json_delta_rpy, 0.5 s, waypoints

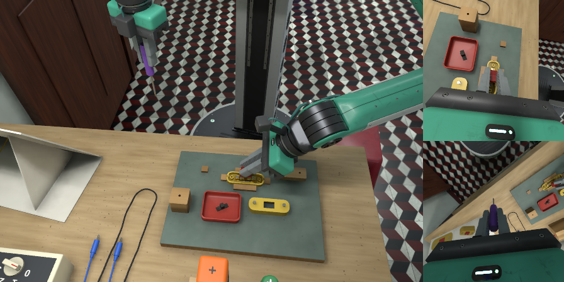R 475 -125 263, -1 0 -100, 25 97 -1, 16. L 554 122 69, 14 -64 -76, -98 -21 0, 14. Camera 993 222 700, -59 -24 -77, -33 94 -4

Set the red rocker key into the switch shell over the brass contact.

{"right": {"position": {"x": 0.5, "y": -0.1, "z": 0.1}, "grip": 0.00}, "left": {"position": {"x": 2.8, "y": -3.0, "z": -1.9}, "rotation": {"roll": 4.3, "pitch": 6.7, "yaw": 0.3}, "grip": 0.00}}
